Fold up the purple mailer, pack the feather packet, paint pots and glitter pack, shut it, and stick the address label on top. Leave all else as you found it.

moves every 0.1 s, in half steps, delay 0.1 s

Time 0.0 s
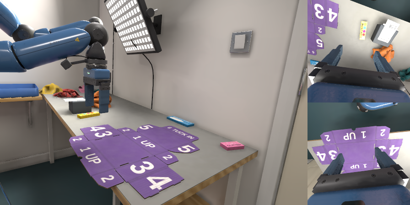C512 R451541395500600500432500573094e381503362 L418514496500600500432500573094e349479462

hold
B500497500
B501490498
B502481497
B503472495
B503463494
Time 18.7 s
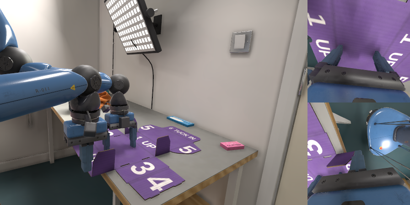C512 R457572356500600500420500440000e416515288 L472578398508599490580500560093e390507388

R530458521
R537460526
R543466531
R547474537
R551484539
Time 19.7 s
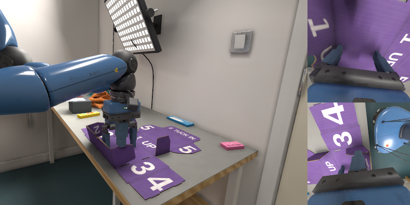C512 R479561373502600501420502440000e431513309 L472578399507599490580500561093e391507388

R551454539520500474500
R566474549520500472500
R579492559520500474500
R582502562517500479500
R584506563510500487500
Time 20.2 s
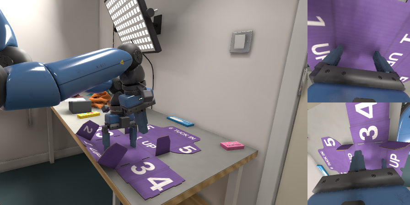C512 R494554385523596518424529443000e433513311 L472578399507599490580500561093e391507388

R584510563505500493500
R582518562
R579532559
R561552545
R535574525
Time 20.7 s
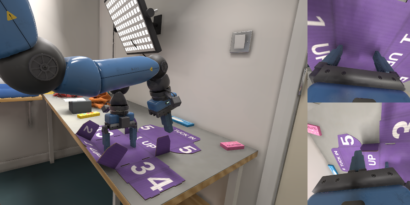C512 R517561402528594521425535444000e449504329 L472578399507599490580500561093e391507388

R507558505
R484508487501500498500
R470476474503500497500
R461470469504500495500
R457476467502500494500
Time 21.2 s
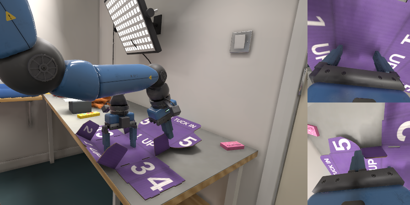C512 R514563400530592524426538445000e446506326 L472578399507599490580500561093e391507388

R454484466502500496500
R451492462503500497500
R451502460503500497500
R453512463502500496500
R454520466502500496500
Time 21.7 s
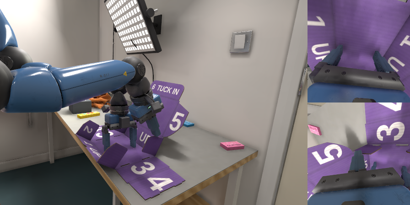C512 R500559389537589528429546447000e431513309 L472578399507599490580500561093e391507388

R464528472
R483530484499500502500
R495526496
hold
R504520502
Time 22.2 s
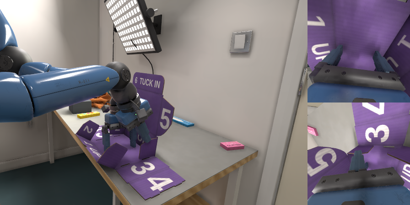C512 R495562385538588529430548447000e426514304 L472578398508599490580500561093e391507388

R506518502
hold
L489508506503502499500
R504518502 L471480523505502498500
R501518498 L458450534510500496500
